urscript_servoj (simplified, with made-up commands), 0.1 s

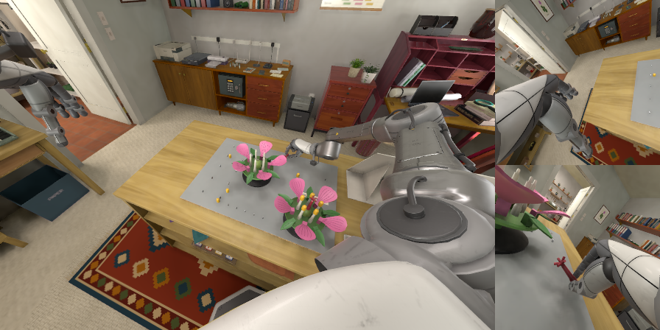R joints 53 75 -97 63 -133 -29 -131, 648 -531 53, 41 16 -90, 85 29 44, 1, tips 16 38 134, 17 62 136, 7 48 70, -11 46 62. L joints 78 65 -45 129 73 -99 76, 587 191 483, 0 0 -100, -100 0 0, 104, tips 9 10 133, 25 -112 135, 6 -113 135, -11 -113 131. Torso joints 836. Base. Head -25 47. Camera 128 -35 695, 62 -29 -73, -42 -91 0
right: servoj([0.9179, 1.3176, -1.6856, 1.1072, -2.3193, -0.5030, -2.2837])
right: rq_move(252)
right: set_thumb([0.016, 0.038, 0.134])
right: set_index([0.017, 0.062, 0.136])
right: set_middle([0.007, 0.048, 0.070])
right: set_ring([-0.011, 0.046, 0.062])
left: servoj([1.3700, 1.1426, -0.7804, 2.2531, 1.2808, -1.7297, 1.3224])
left: rq_move(0)
left: set_thumb([0.009, 0.010, 0.133])
left: set_index([0.025, -0.112, 0.135])
left: set_middle([0.006, -0.113, 0.135])
left: set_ring([-0.011, -0.113, 0.131])
set_torso([0.836])
set_base([0.000, 0.000, 0.0000])
set_head([-0.4322, 0.8180])

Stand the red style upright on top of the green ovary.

right: servoj([0.9148, 1.2989, -1.7131, 1.0739, -2.2342, -0.5472, -2.1879])
right: rq_move(255)
right: set_thumb([0.017, 0.045, 0.132])
right: set_index([0.018, 0.055, 0.134])
right: set_middle([0.007, 0.048, 0.069])
set_base([0.000, 0.000, -0.0001])
